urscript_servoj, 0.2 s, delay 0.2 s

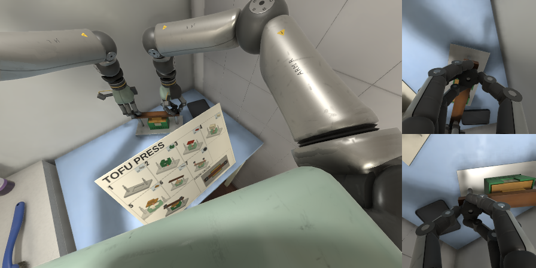R joints 109 7 -118 72 -71 24 81, 616 -53 130, 1 0 -100, 28 96 0, 33, tips 0 -23 144, 23 4 145, 0 28 147, -23 -6 140. L joints 111 10 -130 65 -65 33 -39, 662 137 129, 0 0 -100, 100 -8 0, 30, tips 0 23 144, 23 -2 144, 0 -25 147, -23 -6 146. Torso joints 772. Base. Camera 125 -23 607, 54 -18 -82, -32 -95 0
servoj([1.8943, 0.1271, -2.0511, 1.2639, -1.2399, 0.4257, 1.4141]) # right
rq_move(189) # right
set_thumb([0.000, -0.023, 0.144]) # right
set_index([0.023, 0.004, 0.145]) # right
set_middle([0.000, 0.028, 0.147]) # right
set_ring([-0.023, -0.006, 0.140]) # right
servoj([1.9339, 0.1686, -2.2626, 1.1326, -1.1351, 0.5770, -0.6864]) # left
rq_move(194) # left
set_thumb([0.000, 0.023, 0.144]) # left
set_index([0.023, -0.002, 0.144]) # left
set_middle([0.000, -0.025, 0.147]) # left
set_ring([-0.023, -0.006, 0.146]) # left
set_torso([0.772])
set_base([0.000, 0.000, 0.0000])

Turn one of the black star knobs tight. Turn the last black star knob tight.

servoj([1.8920, 0.1271, -2.0500, 1.2581, -1.2407, 0.4291, 1.4188]) # right
rq_move(184) # right
set_thumb([0.000, -0.024, 0.144]) # right
set_index([0.023, 0.005, 0.145]) # right
set_middle([0.000, 0.029, 0.146]) # right
set_ring([-0.023, -0.005, 0.140]) # right
servoj([1.9347, 0.1689, -2.2641, 1.1346, -1.1330, 0.5786, -0.6955]) # left
rq_move(188) # left
set_index([0.023, -0.004, 0.144]) # left
set_middle([0.000, -0.027, 0.147]) # left
set_ring([-0.023, -0.008, 0.146]) # left
set_base([0.000, 0.000, -0.0002])
